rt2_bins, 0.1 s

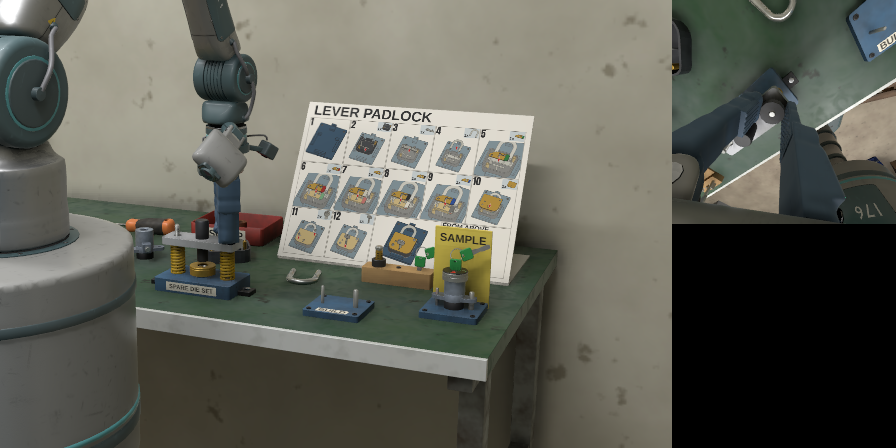R 498 33 99, 0 -1 -100, -70 -71 0, 28. Base. Camera -743 -943 518, 82 51 -25, 53 -85 1

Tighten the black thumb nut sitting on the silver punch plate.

0 128 129 128 128 128 110 203 128 128 128
